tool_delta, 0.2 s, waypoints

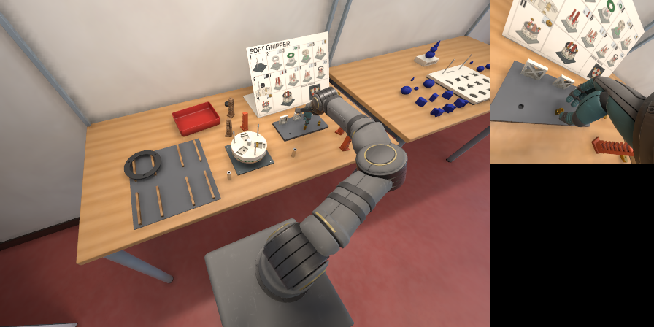R 262 598 670, -1 100 0, 14 0 99, 22, tips 13 22 105, 18 56 106, 3 56 105. Base. Camera 663, 0 80 59, 100 0 0

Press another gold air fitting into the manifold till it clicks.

R496508501499500499499t500501500i500500500m500500500 B500500500
